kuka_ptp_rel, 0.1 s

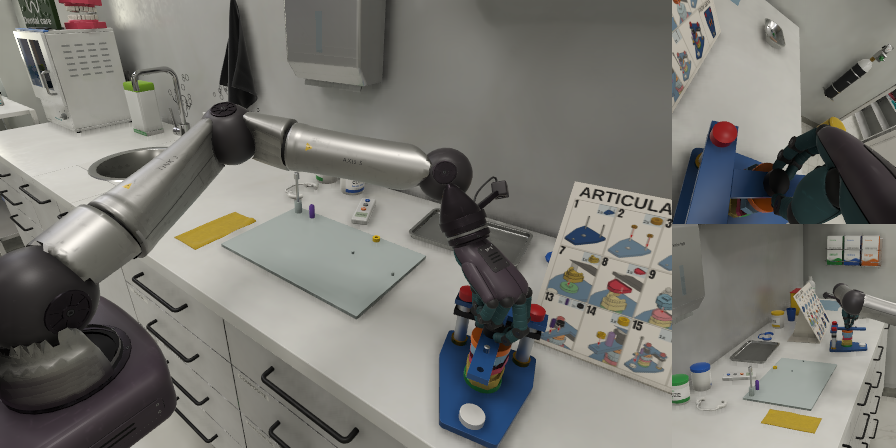R joints -11 73 -83 83 47 57 46, 493 -376 129, -1 -1 -100, -29 -96 1, 19, tips 10 30 123, 24 65 125, 6 64 124, -11 43 56, -22 42 51. Torso joints 680. Base. Camera -4 -484 549, 68 56 -48, 63 -77 -1

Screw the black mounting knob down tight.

PTP_REL {A1 0.03, A2 -0.71, A3 0.38, A4 0.45, A5 0.08, A6 -0.81, A7 -1.78}
GRIP(6.5)
SET_thumb({thumb_x -4.0, thumb_y -6.1, thumb_z 1.1})
SET_index({index_x 1.1, index_y 4.1, index_z 1.0})
SET_middle({middle_x 0.0, middle_y 3.1, middle_z 0.2})
